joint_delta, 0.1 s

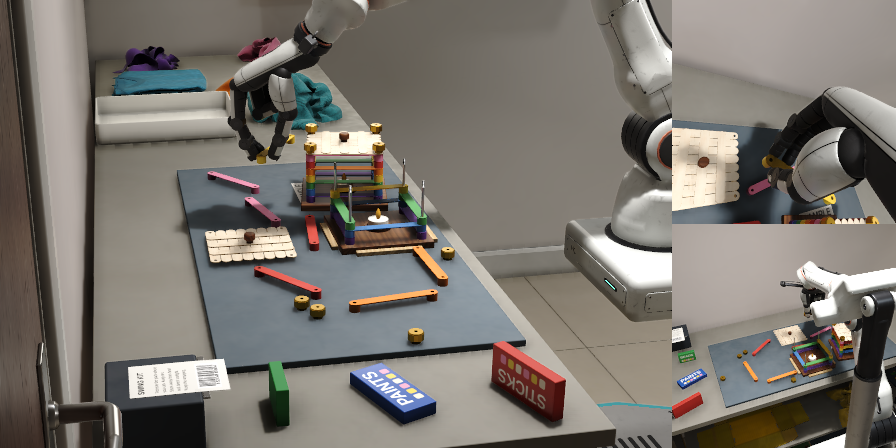R joints 4 19 86 -38 52 28, 742 -90 158, 0 0 -100, 84 -54 0, 12, tips 21 49 177, 34 83 178, 9 83 178, -14 60 80, -31 59 72. Torso joints 374. Base. Camera 981 1706 711, -18 -92 -36, -98 20 0

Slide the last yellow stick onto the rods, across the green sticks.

R436474517359641678488t501510497i499495498m499495498r500500500l501500500 B500500500
